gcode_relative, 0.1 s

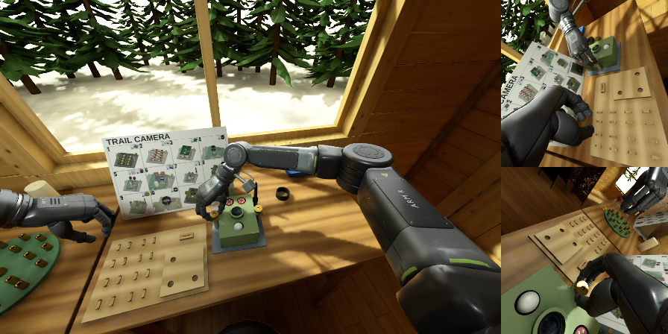R 442 21 83, 0 -1 -100, -25 97 -1, 18, tips 15 30 124, 25 62 125, 6 63 125, -10 40 58, -21 40 53. L 379 289 172, 0 0 -100, -51 86 0, 13, tips 15 -33 125, 24 -61 126, 7 -61 126, -10 -41 66, -22 -39 59. Base. Camera 96 -17 564, 74 -17 -65, -22 -98 1

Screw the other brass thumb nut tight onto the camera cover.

T1 G91 G1 X-0.6 Y0.1 Z0.0 A0.1 B0.0 C-7.5 S3.8
T1 M100 (ring) 0.1 0.8 -1.4
T1 M100 (little) -0.3 0.7 -1.0
T2 G91 G1 X0.0 Y0.0 Z0.0 A0.0 B0.0 C0.0 S12.2
